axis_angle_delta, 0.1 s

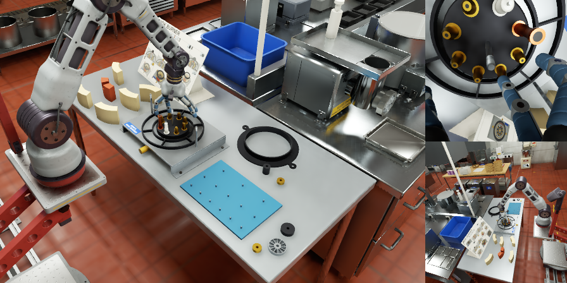R 756 23 117, -6 9 -99, -71 69 11, 126, tips 19 -95 134, 18 58 147, -18 9 156, -18 -96 134. Base. Camera 31 -988 1012, 52 55 -65, 74 -67 3

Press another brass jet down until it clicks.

position: -0.1 0.0 -1.4; rotation: -0.98 0.14 -0.14 1.6; thumb: 0.0 -0.1 0.0; index: 0.0 0.0 0.0; middle: 0.0 0.0 0.0; ring: 0.0 0.0 0.0
base: 0.0 0.0 0.0
